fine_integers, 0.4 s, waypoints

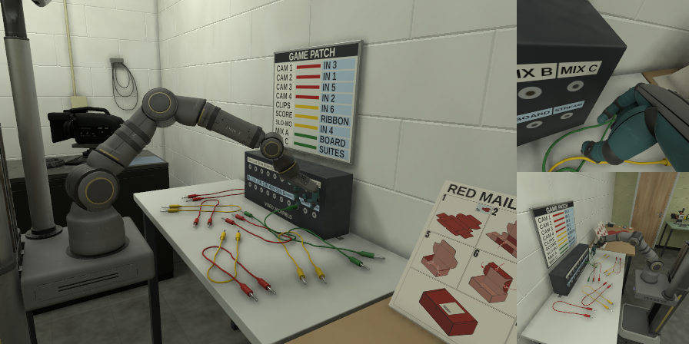R 619 -142 119, 20 30 -93, 61 -78 -12, 17, tips 13 19 104, 13 60 105, 5 36 62. Base. Camera -19 -925 459, 50 83 -24, 86 -51 1
61859,-14210,11894,-27324,-9149,-4241,1674,1271,1874,10425,1253,5998,10500,544,3617,6194,0,0,0

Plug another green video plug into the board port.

62557,-19761,11447,-26124,-15211,-999,1753,1293,1859,10382,1320,5983,10511,538,3642,6190,13,9,5
